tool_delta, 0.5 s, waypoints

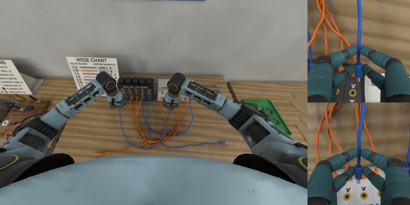R 106 580 319, 1 100 1, -99 1 14, 3, tips 19 -8 130, 19 10 130, -19 12 131, -19 -13 131. L -221 580 328, -1 100 1, -100 -1 -10, 2, tips 19 9 130, 19 -9 130, -19 -13 131, -19 12 131. Base. Head 0 60. Camera 1575, 0 86 51, 100 0 0

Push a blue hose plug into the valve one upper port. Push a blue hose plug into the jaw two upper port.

R453504513500499488497t500512494i500483491m500479490r500521490 L452495513500499513498t500484492i500523487m500526486r500474486 B500500500
